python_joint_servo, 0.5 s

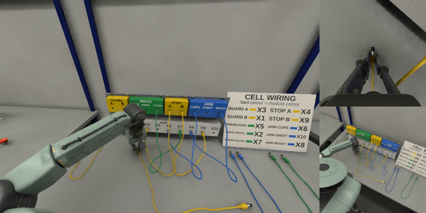R joints -84 98 75 122 -95 -96 -75, 627 177 21, 15 11 -98, 60 -80 0, 14. Torso joints 572. Base. Camera 247 11 481, 88 11 -46, 12 -99 0
arm.servo_j([-1.468, 1.711, 1.304, 2.122, -1.651, -1.677, -1.318])
arm.gripper.move(0.014)
torso.move(0.572)
base.move(0.000, 0.000, 0.000)

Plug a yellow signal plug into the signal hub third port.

arm.servo_j([-1.465, 1.729, 1.284, 2.105, -1.676, -1.682, -1.292])
arm.gripper.move(0.000)
torso.move(0.573)
